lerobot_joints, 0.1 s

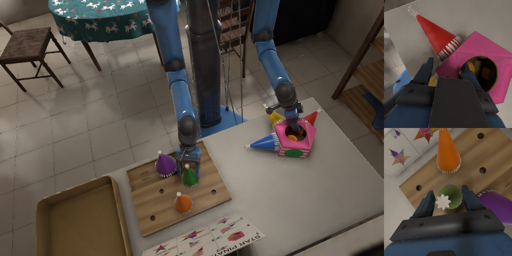R joints 10 -8 101 -11 -63 -159, 479 -322 106, 45 -25 -86, -48 -88 0, 66. L joints -12 -8 100 -23 -85 72, 425 229 90, 21 35 -91, 86 -51 0, 70. Torso joints 779. Base. Camera 900 -361 1094, -53 11 -84, 35 93 -10
{"right_j1.pos": 9.7, "right_j2.pos": -8.5, "right_j3.pos": 101.2, "right_j4.pos": -10.9, "right_j5.pos": -63.4, "right_j6.pos": -158.9, "right_grip.pos": 70, "left_j1.pos": -12.2, "left_j2.pos": -8.0, "left_j3.pos": 100.3, "left_j4.pos": -22.8, "left_j5.pos": -84.6, "left_j6.pos": 72.3, "left_grip.pos": 74, "t1.pos": 778.7, "forward.pos": 0.0, "left.pos": 0.0, "turn_left.pos": 0.0}

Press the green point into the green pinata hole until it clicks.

{"right_j1.pos": 9.6, "right_j2.pos": -8.5, "right_j3.pos": 101.2, "right_j4.pos": -10.9, "right_j5.pos": -63.4, "right_j6.pos": -158.9, "right_grip.pos": 67, "left_j1.pos": -12.2, "left_j2.pos": -8.0, "left_j3.pos": 100.3, "left_j4.pos": -22.8, "left_j5.pos": -84.6, "left_j6.pos": 72.3, "left_grip.pos": 32, "t1.pos": 778.8, "forward.pos": 0.1, "left.pos": 0.1, "turn_left.pos": 0.0}
